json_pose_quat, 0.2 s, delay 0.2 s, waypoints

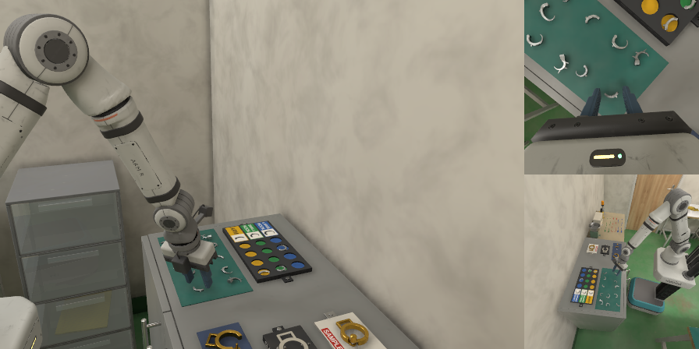R 487 273 28, 21 28 -94, 82 -58 1, 40. Base. Camera 449 -590 599, 20 92 -34, 98 -20 2
{"arm": {"position": [0.487, 0.273, 0.028], "rotation": [0.077, -0.874, -0.453, -0.158], "gripper": 0.040}, "base": [0.000, 0.000, 0.000]}

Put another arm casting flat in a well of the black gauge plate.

{"arm": {"position": [0.486, 0.274, 0.015], "rotation": [0.076, -0.877, -0.449, -0.154], "gripper": 0.037}}
